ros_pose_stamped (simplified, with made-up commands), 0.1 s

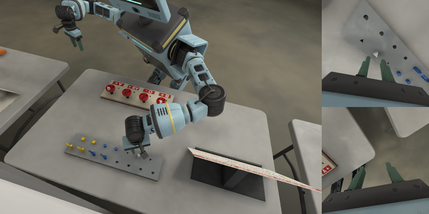R 400 -389 184, 0 -1 -100, 16 -99 1, 59. L 538 391 67, 0 0 -100, 87 -49 0, 30. Base. Camera 697 654 788, -46 -41 -79, -72 70 6
right_pose: {position: {x: 0.4004, y: -0.3895, z: 0.1839}, orientation: {x: 0.997, y: 0.080, z: -0.001, w: 0.003}}
right_gripper: {position: 0.0595}
left_pose: {position: {x: 0.5384, y: 0.3910, z: 0.0670}, orientation: {x: 0.864, y: 0.503, z: 0.003, w: 0.000}}
left_gripper: {position: 0.0302}
base: {forward: 0.0000, left: 0.0000, turn_left: 0.000}

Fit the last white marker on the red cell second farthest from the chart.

right_pose: {position: {x: 0.4002, y: -0.3897, z: 0.1834}, orientation: {x: 0.997, y: 0.080, z: -0.001, w: 0.003}}
left_pose: {position: {x: 0.5418, y: 0.4026, z: 0.0550}, orientation: {x: 0.864, y: 0.503, z: 0.005, w: -0.001}}
base: {forward: -0.0001, left: 0.0001, turn_left: 0.000}
